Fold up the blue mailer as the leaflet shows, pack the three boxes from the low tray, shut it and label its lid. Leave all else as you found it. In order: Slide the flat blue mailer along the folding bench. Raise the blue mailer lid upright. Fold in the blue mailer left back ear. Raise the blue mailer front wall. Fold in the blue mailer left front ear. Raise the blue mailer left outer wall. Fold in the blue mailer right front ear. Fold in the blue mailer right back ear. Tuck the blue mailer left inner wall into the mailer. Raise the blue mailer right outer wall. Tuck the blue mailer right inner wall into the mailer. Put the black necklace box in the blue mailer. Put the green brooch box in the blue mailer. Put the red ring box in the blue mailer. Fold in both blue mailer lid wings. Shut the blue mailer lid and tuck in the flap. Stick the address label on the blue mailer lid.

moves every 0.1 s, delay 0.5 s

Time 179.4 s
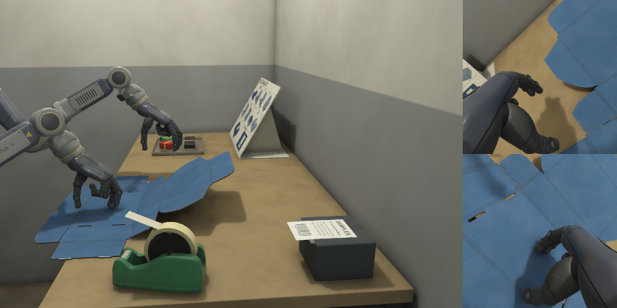C516 R413598490488599496594513531060t515508625i523582626m506586626r490540566l479539560e346579433 L446577549497600500400497496076t515497624i523409625m506404625r490460567l479461560e356564536

R507500496502483498500t500502500i500500499m500499500l501500500 Lt500497500m500503500
R507500495502483499500 Lt500498500i500502500m500501500r500500499
R507500496502482499500t500499500m500501500 Lt501488498i500507499m500506499r500500498l500500498
R507500496502483498500 L499499500500500501500t500498500i500501500m500501500r501500500l501500500
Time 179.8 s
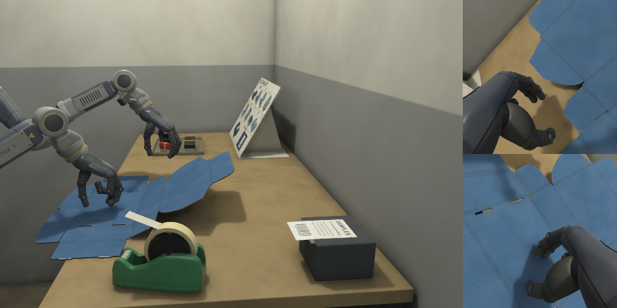C516 R416596489490599495584511553043t515518625i524575626m506577626r490540566l479539560e348578431 L446581546492600501401492508048t515484624i523423625m506419625r490460567l478461560e358563536

R507500496502483498500 Lt500501500i500498500
R507500496502482498500 Lt499505501r500500501
R507500496502482498500
R507500496502483499500
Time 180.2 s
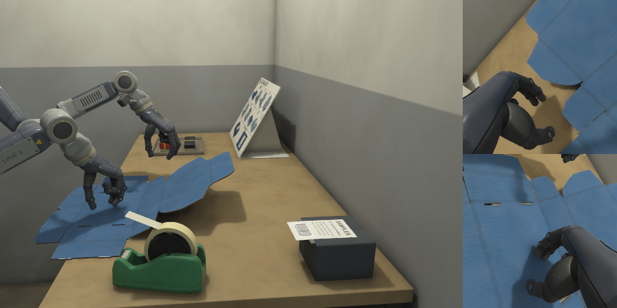C516 R420596487493600496567508574039t515520625i524574625m506574626r491540566l479539560e350576428 L446581546492600501401492509042t515482624i523426625m506424625r490460566l478461560e357563536

R507499496502483499500
R506500496501484498500
R504502497501488499500
R502505498501492499500
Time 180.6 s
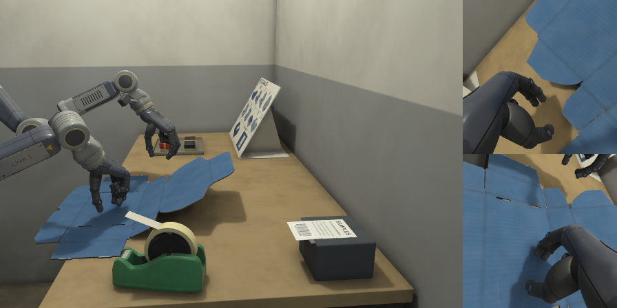C516 R423597485497600498544504589040t515519624i524574625m506575625r491540566l479539560e354573426 L446581546491600501401491509038t515479624i523426625m506426625r490460566l479461559e358563536

R500508499
R499511500
R499512500
R499511500
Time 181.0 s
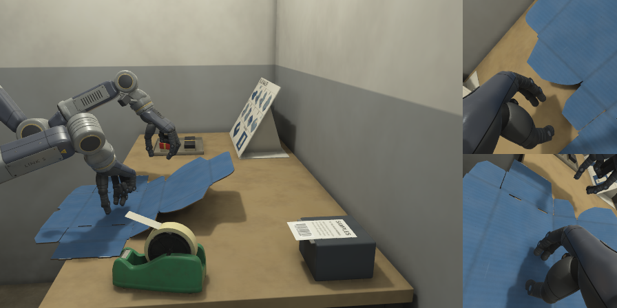C516 R427597484499600499520501598040t515519624i524574625m506575625r491540566l479539560e360569426 L446581546491600501401491509040t515481625i523426625m506426625r490460566l479461560e358563536

hold
R499511499i500501500
R499511499500500501500t500505500i500499500m500498500l500500499
Rt500511499i499496500m500496499r500500498l500500497
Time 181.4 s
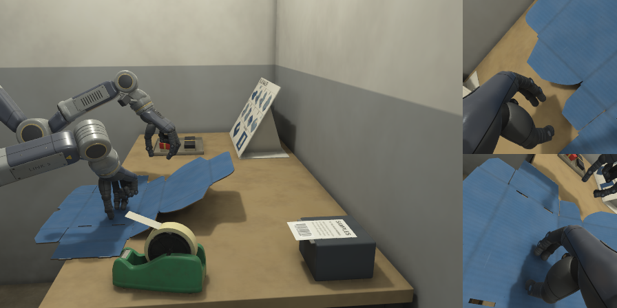C516 R428600483500600501513499599041t515519624i524574625m506574625r491540566l479539560e361569426 L446581546491600501401491509040t515481625i523426625m506426625r490460566l479461560e358563536

R498512499t500516497i499493499m500493498r500500497
R498514499
R498516499t500512499i499494500m500498500r500500497l500500498
R498516498t500504500i499497500m500502501r500500497l500500498
